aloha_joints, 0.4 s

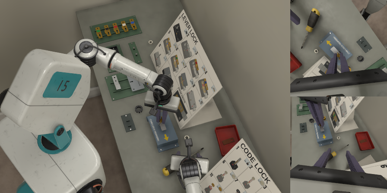R joints 95 72 -108 125 -107 44 17, 461 -204 102, 42 39 -82, 67 -74 0, 64. L joints 91 7 -100 73 -86 81 -80, 498 -7 76, 0 0 -100, -55 83 0, 12. Torso joints 392. Base. Camera -56 -583 1546, 33 41 -85, 76 -65 -1
[1.594, 0.114, -1.748, 1.275, -1.493, 1.409, -1.402, 0.10, 1.651, 1.253, -1.892, 2.190, -1.863, 0.766, 0.293, 0.50, 0.392, 0.000, 0.000, 0.000]

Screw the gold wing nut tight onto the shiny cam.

[1.587, 0.112, -1.748, 1.270, -1.499, 1.407, -1.504, 0.00, 1.651, 1.252, -1.892, 2.188, -1.861, 0.766, 0.291, 0.50, 0.392, 0.000, 0.000, 0.000]
